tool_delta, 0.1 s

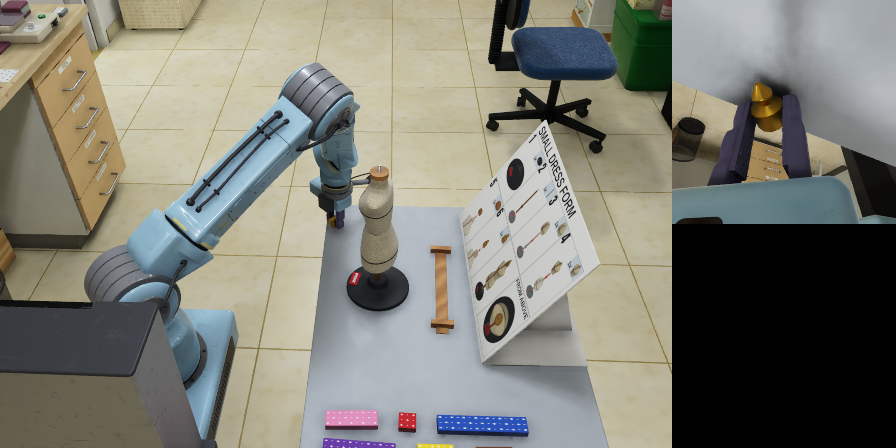R -25 953 1096, 0 100 0, 64 0 -77, 24. Base. Camera 971, -2 66 75, 100 3 0

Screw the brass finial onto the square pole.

R501501474500507507476
